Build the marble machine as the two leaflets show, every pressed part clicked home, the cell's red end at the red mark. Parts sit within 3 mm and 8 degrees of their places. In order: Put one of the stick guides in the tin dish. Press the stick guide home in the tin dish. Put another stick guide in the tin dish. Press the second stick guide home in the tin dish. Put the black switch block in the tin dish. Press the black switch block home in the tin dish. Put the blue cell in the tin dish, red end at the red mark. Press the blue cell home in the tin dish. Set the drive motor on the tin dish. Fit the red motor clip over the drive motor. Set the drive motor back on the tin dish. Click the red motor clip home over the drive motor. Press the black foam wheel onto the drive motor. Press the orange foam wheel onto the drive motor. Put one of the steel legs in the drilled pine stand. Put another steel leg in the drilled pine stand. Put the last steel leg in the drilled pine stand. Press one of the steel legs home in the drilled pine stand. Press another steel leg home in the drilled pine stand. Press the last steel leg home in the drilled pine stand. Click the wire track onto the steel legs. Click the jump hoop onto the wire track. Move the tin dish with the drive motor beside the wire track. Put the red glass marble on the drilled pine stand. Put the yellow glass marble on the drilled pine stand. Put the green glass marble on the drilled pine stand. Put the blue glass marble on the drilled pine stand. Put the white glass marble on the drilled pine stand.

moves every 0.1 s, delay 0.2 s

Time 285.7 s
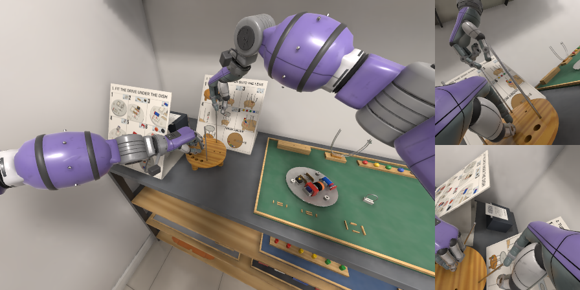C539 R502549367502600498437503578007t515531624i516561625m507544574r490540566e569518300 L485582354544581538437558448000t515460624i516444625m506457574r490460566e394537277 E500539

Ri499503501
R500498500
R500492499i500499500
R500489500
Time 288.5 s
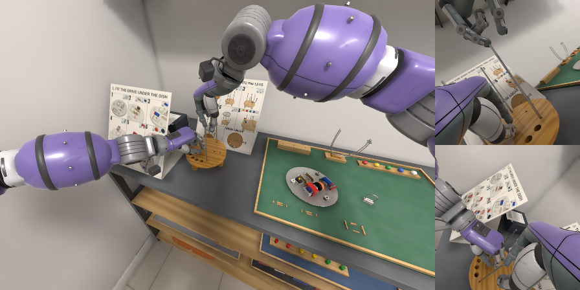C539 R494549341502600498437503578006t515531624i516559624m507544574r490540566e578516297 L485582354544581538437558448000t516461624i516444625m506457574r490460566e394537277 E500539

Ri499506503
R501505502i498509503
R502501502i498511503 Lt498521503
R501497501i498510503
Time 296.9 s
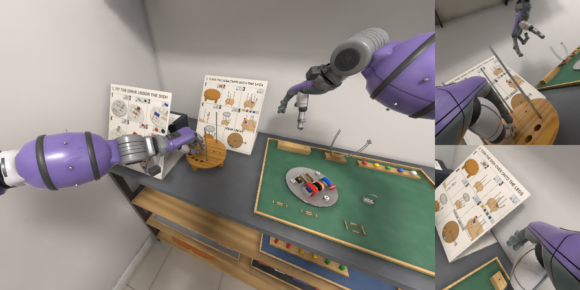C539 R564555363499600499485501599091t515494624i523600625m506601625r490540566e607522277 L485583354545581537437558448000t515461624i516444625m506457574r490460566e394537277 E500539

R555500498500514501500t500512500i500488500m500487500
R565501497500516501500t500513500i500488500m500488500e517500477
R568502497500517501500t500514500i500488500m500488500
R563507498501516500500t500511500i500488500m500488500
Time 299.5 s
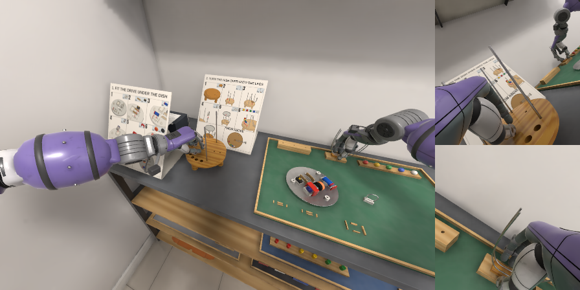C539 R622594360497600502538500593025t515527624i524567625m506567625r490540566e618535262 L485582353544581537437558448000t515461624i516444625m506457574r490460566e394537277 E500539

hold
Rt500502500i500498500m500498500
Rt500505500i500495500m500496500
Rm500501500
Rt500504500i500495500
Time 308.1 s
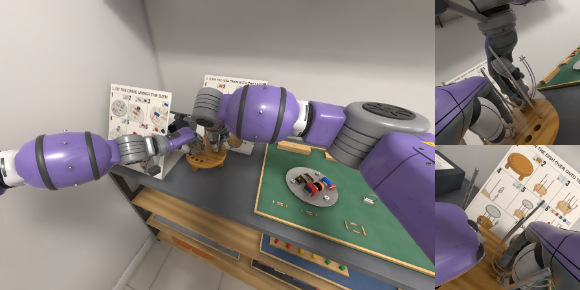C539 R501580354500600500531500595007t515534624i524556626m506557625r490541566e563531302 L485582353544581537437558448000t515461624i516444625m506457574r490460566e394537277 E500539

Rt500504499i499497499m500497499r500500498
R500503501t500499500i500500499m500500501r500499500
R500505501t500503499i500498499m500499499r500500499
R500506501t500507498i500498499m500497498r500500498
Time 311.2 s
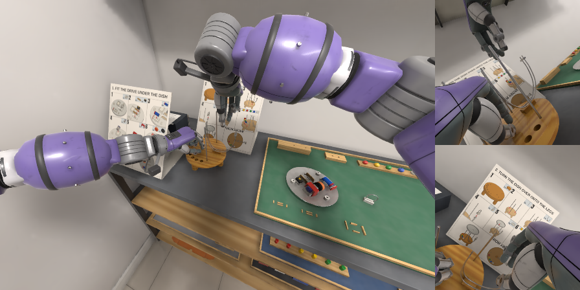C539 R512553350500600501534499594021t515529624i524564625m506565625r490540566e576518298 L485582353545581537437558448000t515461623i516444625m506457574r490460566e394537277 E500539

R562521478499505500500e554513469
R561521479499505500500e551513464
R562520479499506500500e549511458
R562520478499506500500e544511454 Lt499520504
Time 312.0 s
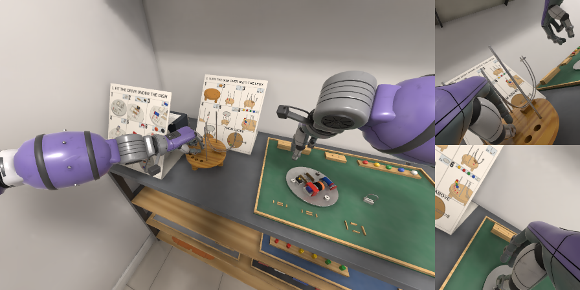C539 R569570329500600500550500587021t515529624i524565625m506565625r490540566e618527262 L485582353545581537437558448000t515461624i516444625m506457574r490460566e394537277 E500539

R564513477500506500500
R563514477499506500500
R564518477499506500500
R561522479500505499500
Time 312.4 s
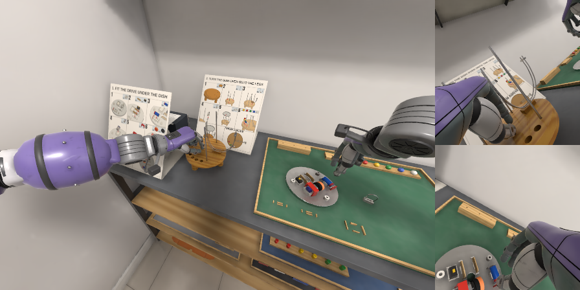C539 R593575320500600500556500583021t515529624i524565625m506565625r490540566e626528236 L485582353545581537437558448000t515461624i516444625m506457574r490460566e394537277 E500539

R549526483500504499500
R533525488500503500500
R517515495 Lt499520503
R506506499
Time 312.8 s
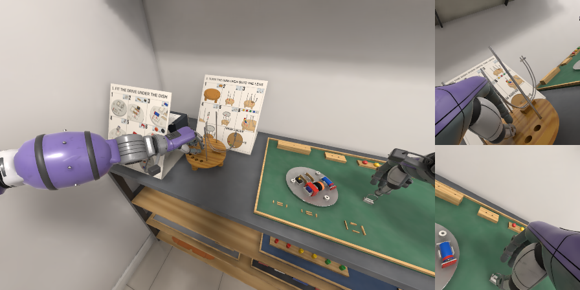C539 R617585311500600500561500579021t515529624i524565625m506565625r490540566e627527220 L485582353544581538437558448000t515461624i516444625m506457574r490460566e394537277 E500539

hold
hold
R499503502
R498506502
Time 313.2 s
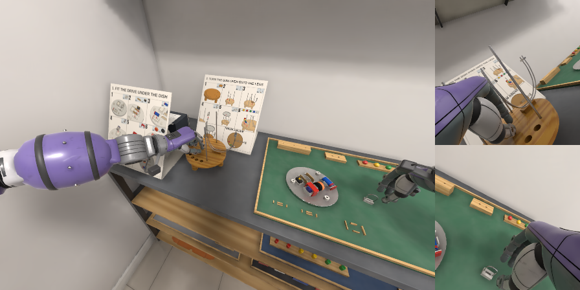C539 R620587310500600500562500579021t515529624i524565625m506565625r490540566e627527219 L485582353544581537437558448000t515461624i516444625m506457574r490460566e394537277 E500539

R496511503
R495515504
R495517504
R495516504
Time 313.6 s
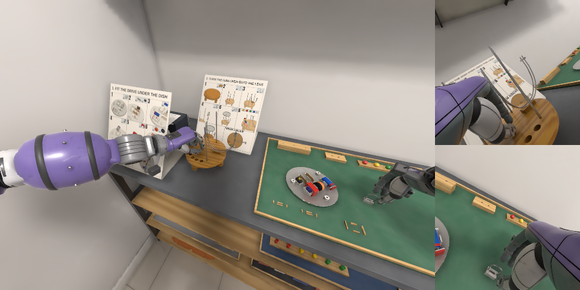C539 R619592311500600500562500579021t515529624i524565625m506565625r490540566e627528221 L485582353544581537437558448000t515461624i516444625m506457574r490460566e394537277 E500539

R496513504
R498509502 Lt498521503
R499504501
hold
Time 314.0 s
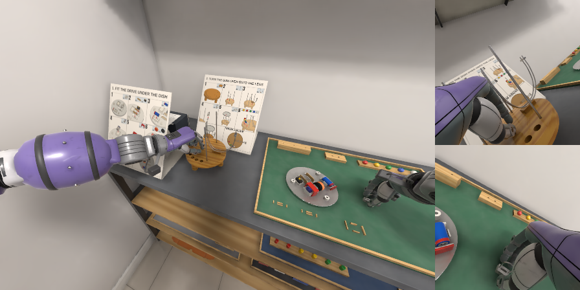C539 R617597313500600500562500579021t515529624i524565625m506565625r490540566e627528224 L485582353544581537437558448000t515461624i516444625m506457574r490460566e394537277 E500539

hold
Rt500503500i500497500m500497500
Rt500505500i500495500m500495500
Ri500495500m500495500
Rt500506500i500494500m500495500
Rt501507500i500494500m500495500
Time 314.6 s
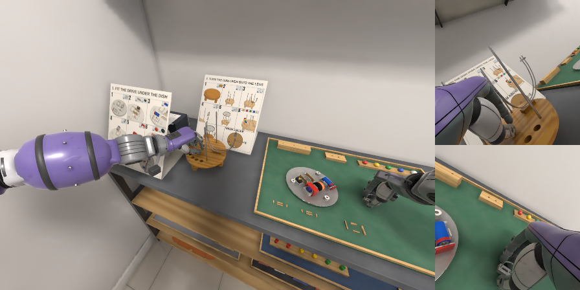C539 R617597313500600500562500579016t514530625i524561626m506562625r490540566e627528224 L485582353545581537437558448000t515461624i516444625m506457574r490460566e394537277 E500539

Rt501507499i500494500m500495500
Rt501509499i500494500m500495500
Rt501508498i499498499m500499499
Rt502515496i499495498m500496498r500500499
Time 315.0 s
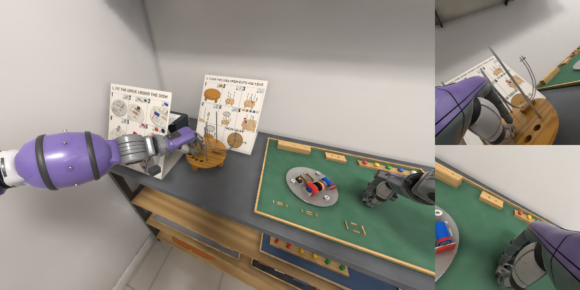C539 R617597313500600500562500579010t514531626i524555626m506556626r490540566e627528224 L485582353545581537437558448000t515461623i516444625m506457574r490460566e394537277 E500539

Rt502521493i498493496m500494496r500500497 Lt499521504
R501501501t503523492i498492496m499492496
R501496501t503523492i498491496m499491496r500500497
R501491501r500500497
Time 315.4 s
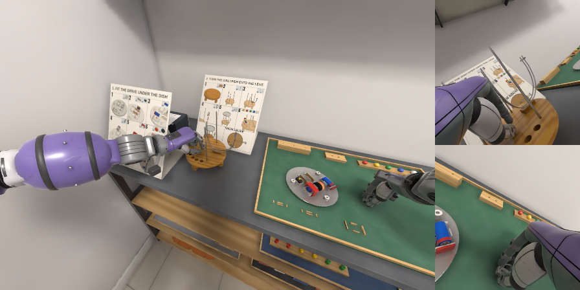C539 R617597313500600500562500579007t514533625i524555625m507556625r490540564e627528224 L485582353545581537437558448000t515461624i516444625m506457574r490460566e394537277 E500539

R500493501t502521493
Rr500500497
hold
Rr500501497
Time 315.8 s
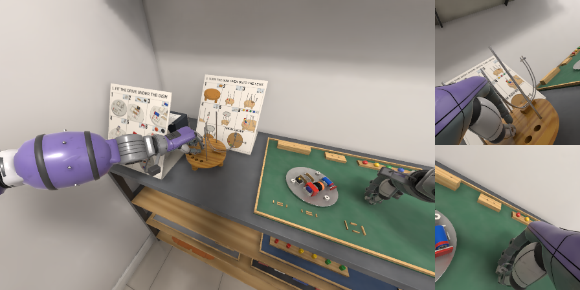C539 R617594313500600500562500579007t514534625i525555625m506556626r490540560e627528224 L485582353545581537437558448000t515461624i516444625m506457574r490460566e394537277 E500539

R499499501 Lt499520503
R496491502500498500500
R493481504500496500500t503521493i497490497m499490495r500501499
R487465506500493499500
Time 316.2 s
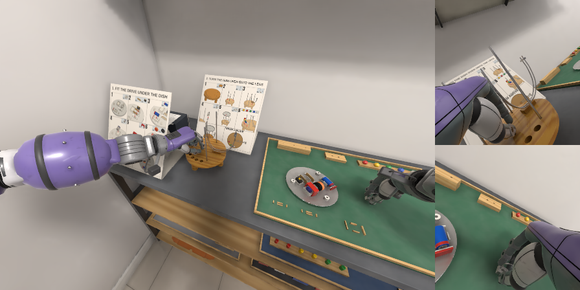C539 R616593313500600500561500579007t514534625i525555625m506557626r490541557e627528224 L485582353544581537437558448000t515461624i516444625m506457574r490460566e394537277 E500539

R481450508500490499500
R477442509500489500500i498489496r500501499
R476439509499488500500
R476437510499487500500
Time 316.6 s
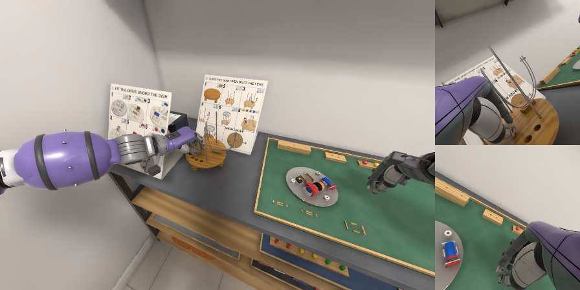C539 R610576315501600501552499586007t514534625i524556626m506556625r490542557e627527224 L485582353544581537437558448000t515461624i516444625m506457574r490460566e394537277 E500539

R475438510499487500500
R472446511499485500500
R466453514500482500500e495489534 Le501504501
R456470518500477499500
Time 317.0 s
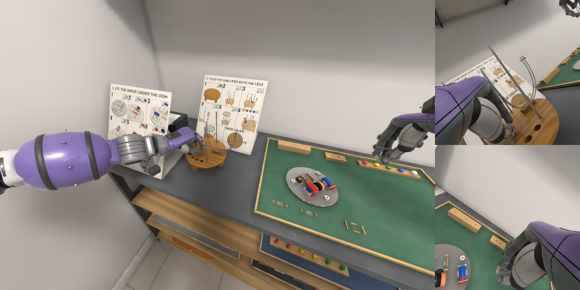C539 R598547319501600500531500595007t514534625i524555626m506556625r490543556e626525236 L485582353544581537437558448000t515461624i516444625m506457574r490460566e394537277 E500539

R446484521500471499500
R438496523499468499500
R437500524500467499500
R437501524500466500500
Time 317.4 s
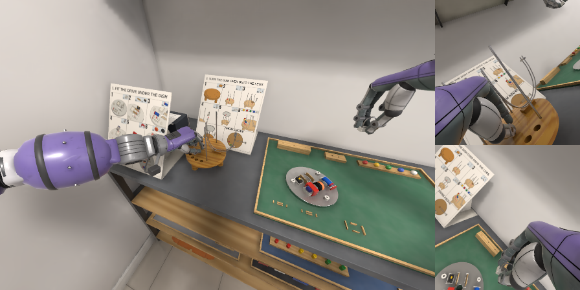C539 R575538327503600500491500600007t514534625i524555626m506556625r490543556e622521252 L485582353544581537437558448000t515461624i516444625m506457574r490460566e394537277 E500539

R436501524500466500500e476496543
R436501524500467500500e471496544
R437502524500467500500e465498545
R438505524500467500500e461500543
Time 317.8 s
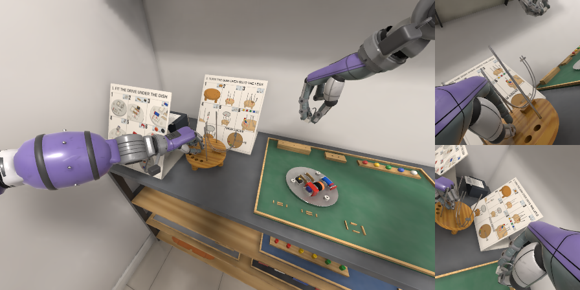C539 R548538337504600501443501582007t514534625i524555626m506556625r490543556e611519272 L485582353544581537437558448000t515461624i516444625m506457574r490460566e394537277 E500539

R440510523500468500500
R448525520501473500500 Lt498521503
R459539516501479500500
R475538510501486500500
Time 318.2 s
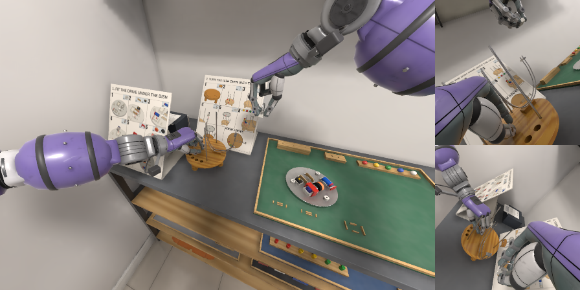C539 R522543347503600503412502548007t514534625i524555626m506556625r490543556e593521289 L485583353544581537437558448000t515461624i516444625m506457574r490460566e395537277 E500539

R486530506500492500500
R495516503
R499506501
hold
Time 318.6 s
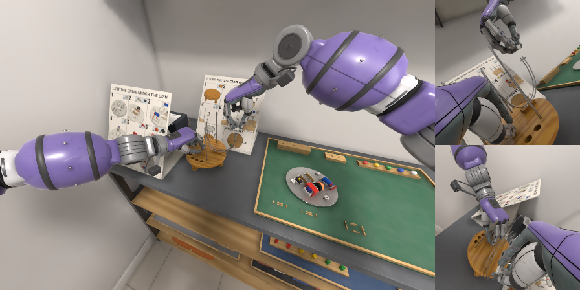C539 R515556350503600503406502535007t514534625i524555626m506556625r490543556e587528293 L485583353544581537437558448000t515461624i516444625m506457574r490460566e394537277 E500539

hold
hold
R501503502498500502500t503520493i497489495
R501506502495500504500
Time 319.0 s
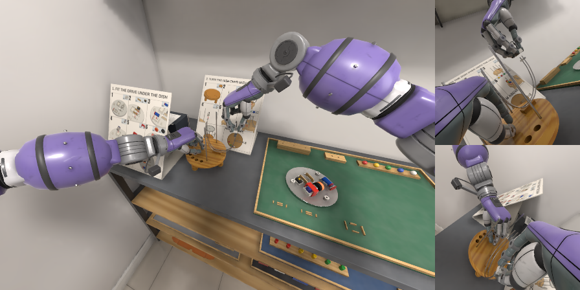C539 R515556349503600503406502535007t514534625i524555626m506556625r490543556e588528293 L485583353545581537437558448000t515461624i516444625m506457574r490460566e394537277 E500539

R501505502496501503500 Lt499521503
R500504501
hold
hold
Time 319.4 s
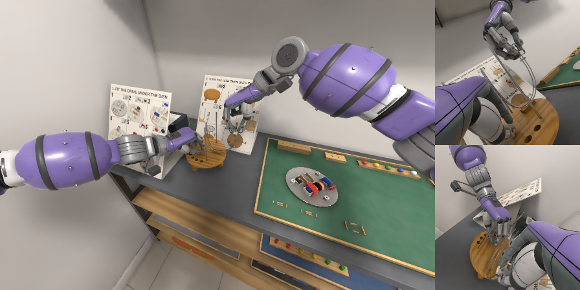C539 R515558350499600499407500536007t514534625i524555625m506556625r490543556e588529293 L485583353544581537437558448000t515461623i516444625m506457574r490460566e394537277 E500539

hold
R500501501
Lt499520504
hold
R500502501
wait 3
